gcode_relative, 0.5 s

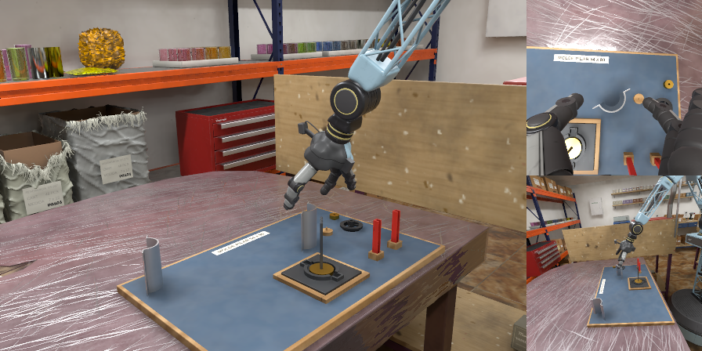R 816 83 154, 47 -7 -88, -12 -99 1, 104, tips 0 -66 176, 30 125 157, 0 61 178, -30 125 157. Base. Camera 200 962 523, 63 -72 -29, -76 -65 -3

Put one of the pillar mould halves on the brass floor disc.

G91 G1 X2.1 Y0.4 Z-4.3 A-1.0 B-6.7 C15.3 S98.9
M100 (thumb) 0.0 2.0 -0.1
M100 (index) 0.0 0.0 0.2
M100 (middle) 0.0 -0.4 0.0
M100 (ring) 0.0 -0.6 1.1
